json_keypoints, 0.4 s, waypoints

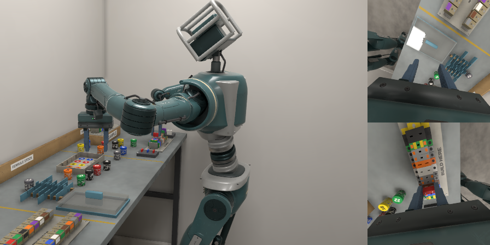R 424 -327 954, 1 1 -100, -99 -16 -1, 28. L 326 371 1080, -1 0 -100, 90 43 -1, 50. Base. Camera -358 1384 1457, 34 -91 -23, -93 -35 4
{"right": {"points": [423.1, -327.6, 1073.9, 447.6, -323.0, 954.1, 400.6, -330.7, 953.7]}, "left": {"points": [327.5, 370.4, 1200.0, 357.7, 385.8, 1079.7, 294.7, 355.7, 1080.3]}, "base": [0.0, 0.0, 0.000]}

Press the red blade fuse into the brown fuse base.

{"right": {"points": [423.4, -327.6, 1066.6, 441.1, -324.2, 946.8, 407.0, -329.8, 946.5]}, "left": {"points": [328.0, 369.8, 1200.0, 358.1, 385.2, 1079.7, 295.1, 355.1, 1080.3]}}
